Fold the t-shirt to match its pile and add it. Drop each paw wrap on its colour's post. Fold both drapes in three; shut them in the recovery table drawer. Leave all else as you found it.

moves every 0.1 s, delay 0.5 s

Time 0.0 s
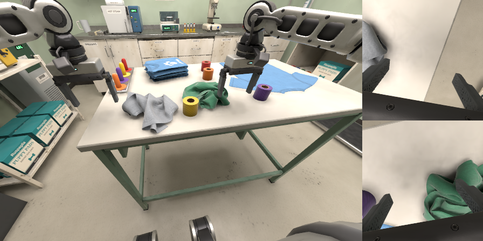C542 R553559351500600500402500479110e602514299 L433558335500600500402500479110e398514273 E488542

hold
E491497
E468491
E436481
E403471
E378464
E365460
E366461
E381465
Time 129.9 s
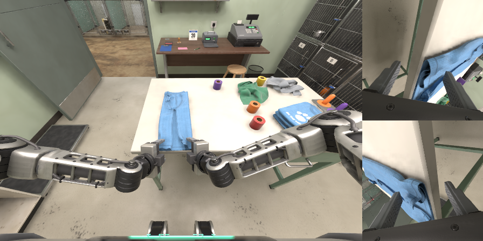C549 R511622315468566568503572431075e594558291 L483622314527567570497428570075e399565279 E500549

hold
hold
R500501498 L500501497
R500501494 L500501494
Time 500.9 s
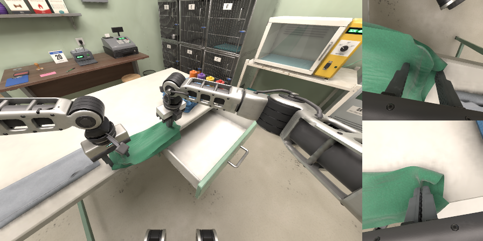C543 R489598347485598516573500568002e562547305 L448600305498600502427500432045e385529275 E500543

L496499496
L498497498
L499494498
L499491499
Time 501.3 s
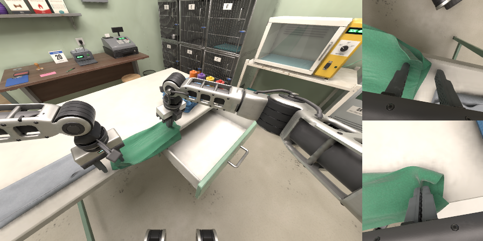C543 R489598347485598516573500568002e562547305 L444599300498600502427500432045e382529270 E500543

L499488500
L499486500
L499485500
L499487500
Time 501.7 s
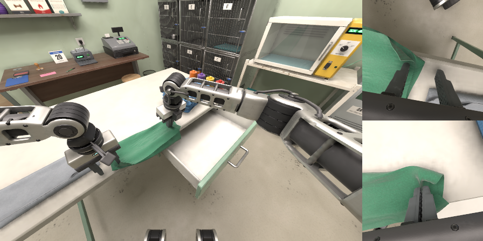C543 R489598347485598516573500568002e562547305 L443599298498600502427500432045e380529266 E500543

L500490501
hold
hold
L500500500
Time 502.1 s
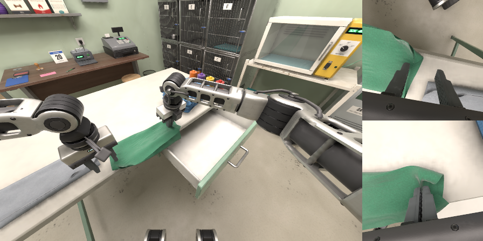C543 R489598347485598516573500568002e562547305 L442593298498600502427500432045e380528265 E500543

hold
L500500500500500500507
L501498499500502501500
L504495498500505504500e504491509
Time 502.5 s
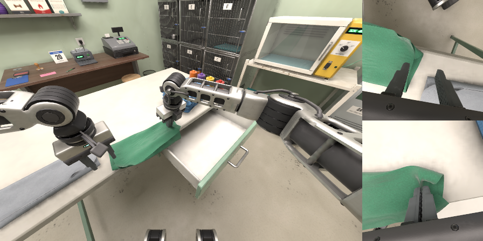C543 R489598347485598516573500568002e562547305 L442590298498600502427500432045e379527264 E500543

L507493497500508507500e510490518
L510491496500511509500e515490524
L511491496500513509500e518488525
L511492496500513510500e520488526
L511494496500513510500
L511494496500513510500
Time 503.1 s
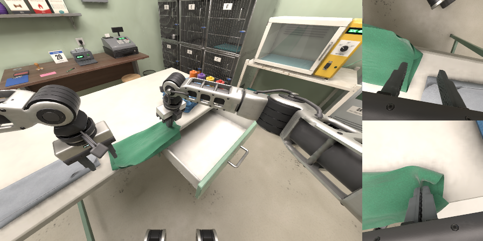C543 R489598347485598516573500568002e562547305 L443589298495600502424498435052e381525266 E500543

L510495497500513510500
L510497497500513510500
L510498498500513510500
L510498498500513510500
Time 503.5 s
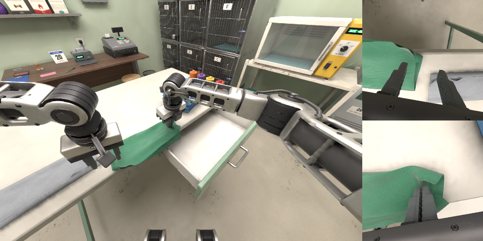C543 R489599347485598516573500568002e562547305 L447585296482598505415487449052e388521277 E500543

L509498499499513510500e530488517
L509499499499513510500e532483515
L509499500500513510500e533485513
L509500500500514510500e532488512
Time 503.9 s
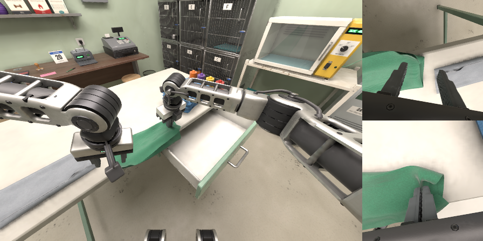C543 R489599347485598516573500568002e562547305 L452583294469594510409473467052e399517287 E500543

L508501501500514510500e534485509
L508501501500513510500e535486507
L508502501500513510500e534490506
L508505502500513510500e535491505
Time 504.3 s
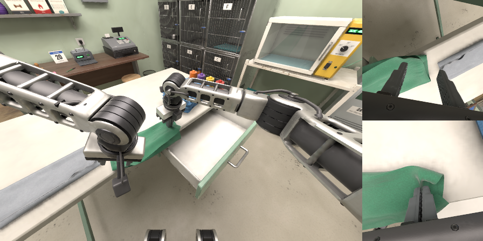C543 R489599347485598516573500568002e562547305 L456582294457589517410459485052e412512295 E500543

L508507503500513510500e536494504
L508509502500513510500e533501505
L508510502500513509500
L508512503500513510500
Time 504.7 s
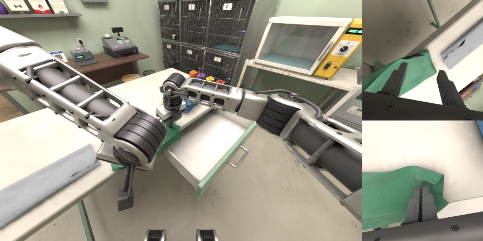C543 R489599347485598516573500568002e561547305 L460583294448581527416445503052e427506299 E500543

L509514504500513510500
L509515504500514510500
L507515504500513510500
L507516504500513510500
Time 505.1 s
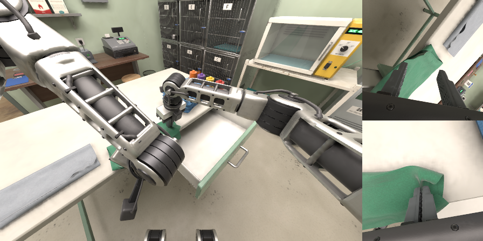C543 R489599347485598516573500568002e561547305 L463585295443573538428433519052e442504301 E500543

L507515504500511508500
L505511503500508506500
L502507502500505503500
hold
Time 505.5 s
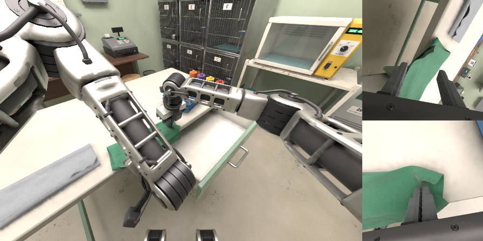C543 R489599347485598516573500568002e562547305 L467591296441563550444423532052e456510303 E500543

L500500500499501500500
hold
L500500500500500500500
hold
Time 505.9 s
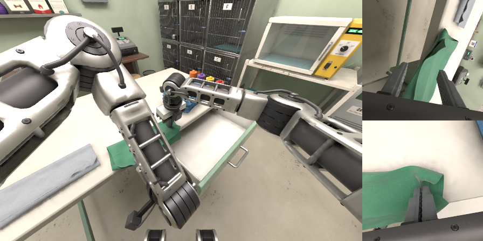C543 R489599347485598516573500568002e562547305 L470597298442556560460417539052e466516302 E500543

L499501501
L497503503
L495505506
L494507508
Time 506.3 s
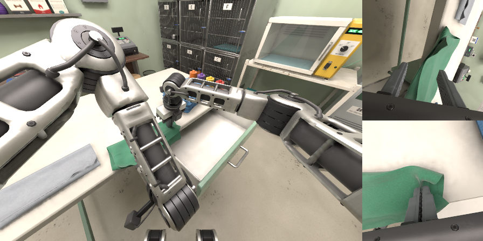C543 R489599347485598516573500568002e562547305 L470598298443556561462417541052e466516302 E500543

L493508508
L493508508
L493508509
L493508509
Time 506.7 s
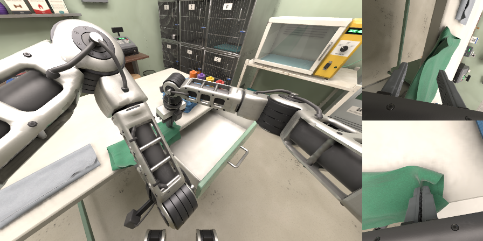C543 R489599347485598516573500568002e562547305 L469599299443556561462417541052e466516302 E500543

L494507507
L496505505
L498502503
L499501501
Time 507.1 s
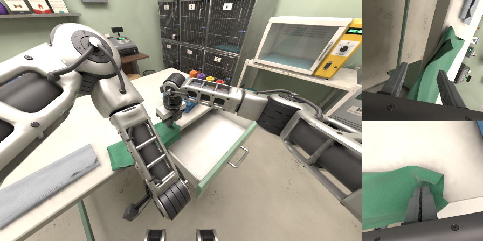C543 R489599347485598516573500568002e562547305 L466602303443556561462417541052e464517303 E500543

hold
L500500500
L500500500500500500492
L500498501
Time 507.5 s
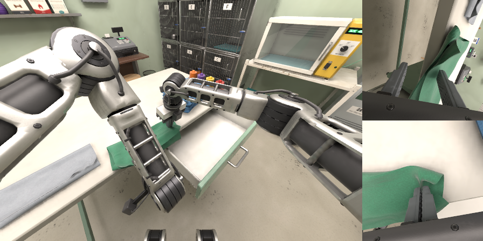C543 R489599347485598516573500568002e562547305 L464605306443556561462417541052e462519304 E500543

L499497502500500500492
L498496502
L497496502500500500492
L497495502
L497495503500500500492
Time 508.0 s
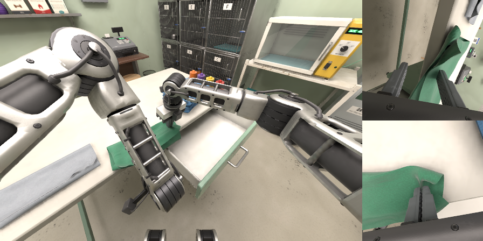C543 R489599347485598516573500568002e562547305 L464605306443556561462417541044e462519304 E500543

L498496503
L498496502500500500492
L498495502
L498495503500500500495
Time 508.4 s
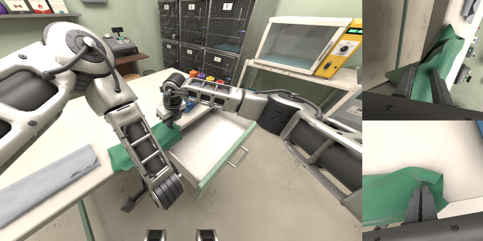C543 R489599347485598516573500568002e562547305 L463603307443556561462417540028e460517304 E500543

L498497502
L499499501500500500497
hold
hold
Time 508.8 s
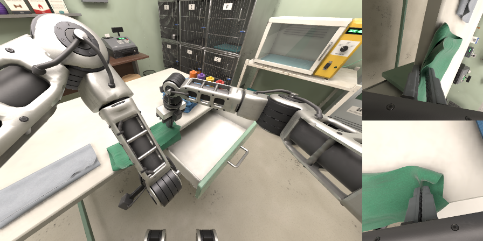C543 R489599347485598516573500568002e562547305 L462601308443556561462417541012e459515304 E500543

R503501503500500500524
R505501505
R506502506
R505502506
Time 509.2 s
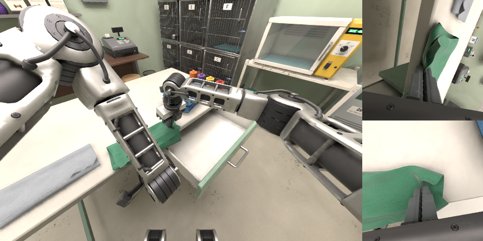C543 R489599347485598516573500568002e562547305 L461600309443555561462417540003e457513304 E500543

R504501507 L500501499499500500500
R503500508
R503500508
R503500508
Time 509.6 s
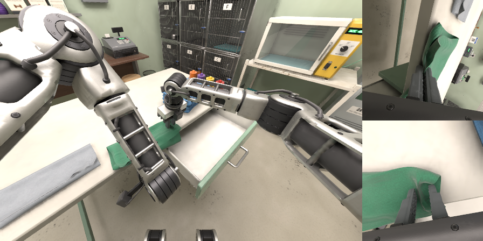C543 R491599348485598516573500568026e562547305 L461600309443555561462417540003e457513303 E500543

R503500508
R503500508 L500502500
hold
hold
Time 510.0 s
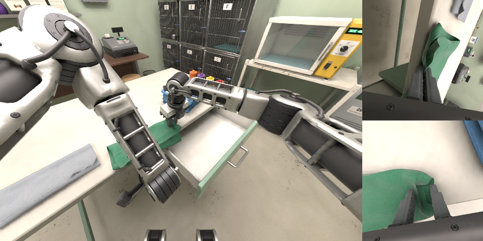C543 R492599351485598516573500568027e562547305 L461600308443555561462417540003e457513303 E500543

R500501500
hold
hold
hold
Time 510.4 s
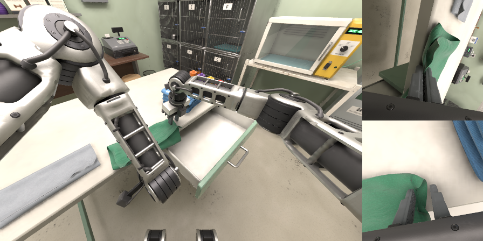C543 R494599354485598516573500568026e562547305 L461600309443555561462417540003e457513303 E500543

R500490500500500499540
R500479500500500500500
R499476500500502503500
R501480500499505505500
R501485499499509508500
R502490497498511510500
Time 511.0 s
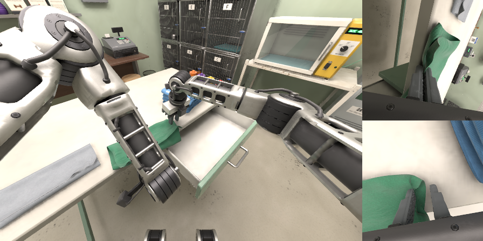C543 R494599355485598516573500568026e562547305 L461600309443555561462417540003e457513304 E500543

R503492495498512511500
R505493493498512511500
R505494492498512511500
R506495491498512511500
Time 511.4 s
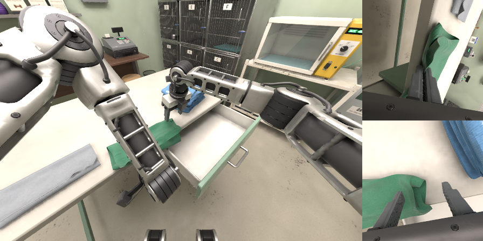C543 R494590354482597516576503565066e563543305 L461600309443555561462417540003e457513303 E500543

R506495490498512511500
R506496489498512511500
R506496489498512511500
R507497489498512511500
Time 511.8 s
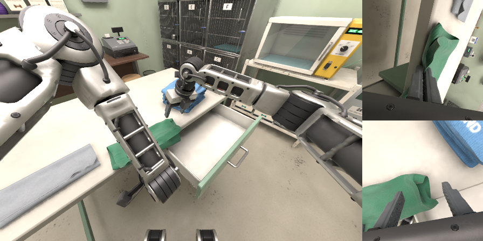C543 R495586352470594518584517551066e572545304 L461600309443555561462417540003e457513303 E500543

R507498489498511511500
R506498489498511511500
R506498489498512511500
R506499489498512510500
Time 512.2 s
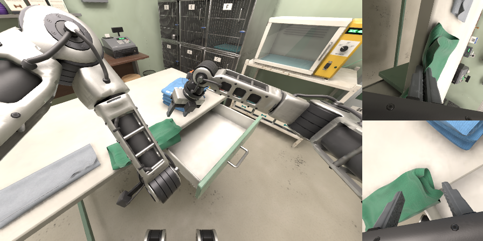C543 R498584348458588523588533534066e582549300 L461600309443555561462417540003e457513303 E500543

R505500490498512510500
R503501491498512511500
R503502491498512511500
R503504491499512511500
